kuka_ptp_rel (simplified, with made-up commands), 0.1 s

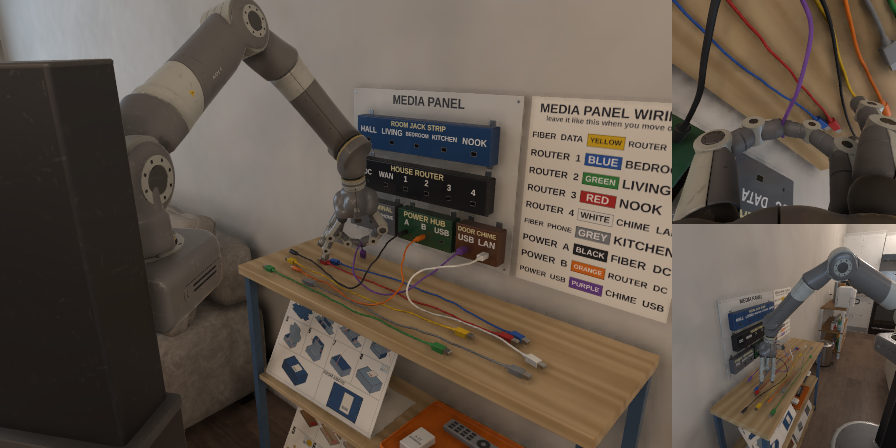R joints 6 54 -20 88 -136 -37 44, 701 -215 78, 22 -4 -97, -19 98 -8, 0, tips 0 -12 157, 30 95 176, 0 7 159, -30 106 172. Torso joints 807. Base. Camera -561 -465 582, 92 23 -33, 23 -97 -3

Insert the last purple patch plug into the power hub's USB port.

PTP_REL {A1 0.31, A2 0.18, A3 0.45, A4 0.83, A5 0.50, A6 0.90, A7 -0.65}
